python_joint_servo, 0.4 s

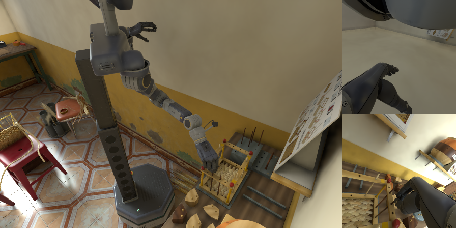R joints -45 39 110 107 -51 -41 22, 328 -507 206, 7 -25 -97, 6 -97 25, 0, tips 16 43 122, 16 60 126, 4 50 123, -10 40 66, -21 39 59. L joints 91 33 6 135 118 -94 -41, 280 318 600, 89 -2 -45, -35 58 -73, 96, tips 15 12 123, 21 -106 124, 4 -106 125, -13 -107 122, -28 -104 102. Torso joints 764. Base. Camera -6 -992 980, 23 76 -62, 95 -32 -5
right.servo_j([-0.780, 0.679, 1.921, 1.862, -0.885, -0.712, 0.392])
right.gripper.move(0.000)
right.move_thumb(0.016, 0.043, 0.122)
right.move_index(0.016, 0.060, 0.126)
right.move_middle(0.004, 0.050, 0.123)
right.move_ring(-0.010, 0.040, 0.066)
right.move_little(-0.021, 0.039, 0.059)
left.servo_j([1.593, 0.574, 0.103, 2.351, 2.054, -1.638, -0.712])
left.gripper.move(0.096)
left.move_thumb(0.015, 0.012, 0.123)
left.move_index(0.021, -0.106, 0.124)
left.move_middle(0.004, -0.106, 0.125)
left.move_ring(-0.013, -0.107, 0.122)
left.move_little(-0.028, -0.104, 0.102)
torso.move(0.764)
base.move(0.000, 0.000, 0.000)

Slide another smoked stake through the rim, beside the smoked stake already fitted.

right.servo_j([-0.789, 0.669, 1.956, 1.818, -0.893, -0.664, 0.426])
right.move_thumb(0.017, 0.046, 0.121)
right.move_index(0.016, 0.059, 0.125)
right.move_middle(0.005, 0.050, 0.122)
